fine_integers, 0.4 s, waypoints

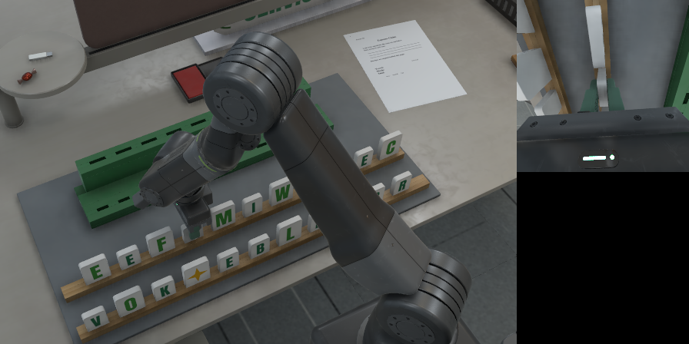R 476 223 59, 0 0 -100, 100 2 0, 13. Base. Camera -278 451 1223, 56 -28 -78, -45 -89 0
47637,22314,5912,-21983,-22378,30,1283,0,0,0

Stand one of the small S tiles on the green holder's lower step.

47645,22333,6815,-21982,-22378,32,0,0,9,1
